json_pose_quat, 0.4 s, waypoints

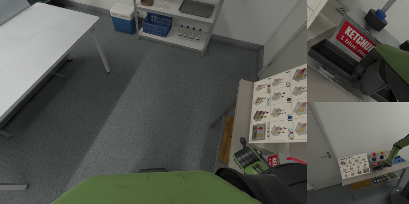R 159 -451 68, -4 -4 -100, -35 -93 5, 0, tips 15 41 123, 23 53 126, 6 52 125, -10 43 56. Base. Camera 116 -3 815, 50 -2 -87, -4 -100 0
{"arm": {"position": [0.159, -0.451, 0.068], "rotation": [0.021, 0.983, -0.180, -0.017], "gripper": 0.000, "thumb": [0.015, 0.041, 0.123], "index": [0.023, 0.053, 0.126], "middle": [0.006, 0.052, 0.125], "ring": [-0.010, 0.043, 0.056]}, "base": [0.000, 0.000, 0.000]}

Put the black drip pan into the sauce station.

{"arm": {"position": [0.133, -0.455, 0.047], "rotation": [0.018, 0.980, -0.199, -0.019], "thumb": [0.018, 0.077, 0.102], "index": [0.018, 0.030, 0.113], "middle": [0.004, 0.033, 0.112]}}
